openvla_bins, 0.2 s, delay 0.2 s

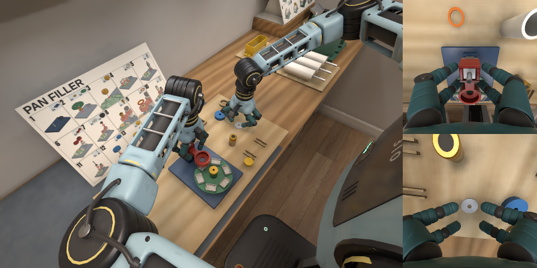R 145 -45 756, 3 61 79, -83 -43 37, 31, tips 19 -24 109, 19 23 109, -19 23 109, -19 -23 109. L -34 44 613, 2 62 79, 67 -59 44, 40, tips 18 28 130, 19 -28 131, -19 -23 131, -19 23 131. Base. Camera 608, -3 -61 -79

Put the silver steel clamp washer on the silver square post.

128 128 128 128 128 128 72 128 128 128 128 128 128 128 128 128 128 128 128 108 124 107 127 102 95 94 128 128 128 128 128 128 128 128 128 128 128 128 128 128 128
